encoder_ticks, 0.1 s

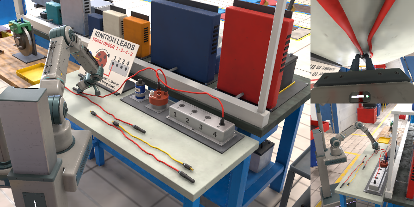R joints -7 57 -20 94 94 51 47, 696 59 16, 42 57 -71, -81 59 0, 17. Torso joints 533. Base. Camera -1117 -479 983, 87 5 -49, 6 -100 1
1969,2693,1821,3115,3119,2630,2579,17,533,0,0,2048

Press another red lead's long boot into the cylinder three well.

1967,2690,1821,3121,3120,2628,2576,0,533,0,0,2048
